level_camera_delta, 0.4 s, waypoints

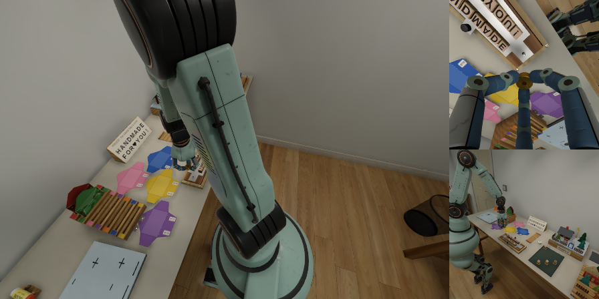R -151 592 399, -1 100 0, 2 0 -100, 18, tips 0 -16 146, 15 8 145, -15 9 146. Base. Head -73 51. Camera 728, 0 77 64, 100 0 0

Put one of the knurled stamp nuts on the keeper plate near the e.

R507555505501500500486t500519490i476486484m525486484 B500500500 E500500
